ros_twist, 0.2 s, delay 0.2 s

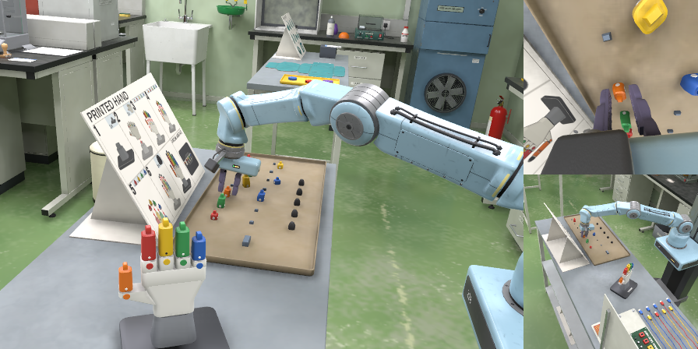R 729 -308 927, 12 1 -99, -99 0 -12, 24. Base. Camera 469 842 1430, 13 -92 -37, -98 -17 7

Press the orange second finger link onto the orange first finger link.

twist: {linear: {x: -0.005, y: 0.000, z: -0.004}, angular: {x: 0.00, y: 0.00, z: 0.00}}
gripper: {position: 0.000}
cmd_vel: {linear: {x: 0.000, y: 0.000}, angular: {z: 0.00}}
